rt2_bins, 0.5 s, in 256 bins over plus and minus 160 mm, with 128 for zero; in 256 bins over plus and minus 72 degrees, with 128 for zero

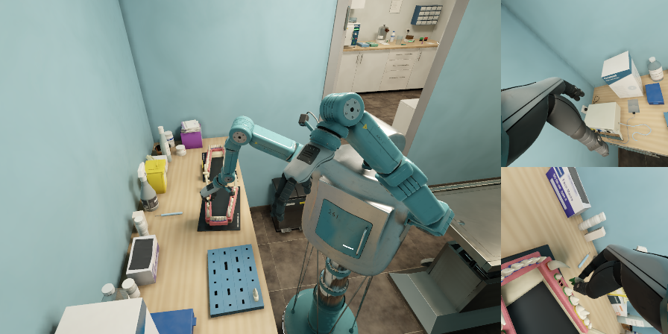R 267 -652 139, -18 -30 -94, 86 -50 -1, 1, tips 16 35 125, 16 58 126, 7 44 67. L 485 -5 693, 8 0 -100, -100 0 -8, 96, tips 15 12 123, 21 -106 124, 4 -106 125. Base. Camera 873 234 1108, -59 -56 -58, -69 73 -1

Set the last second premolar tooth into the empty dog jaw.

0 131 119 96 128 128 116 255 127 128 127 127 128 128 128 128 128 128 128 128 128 128 128 0 128 128 128 128 128 128 128 128 128 128 128 128
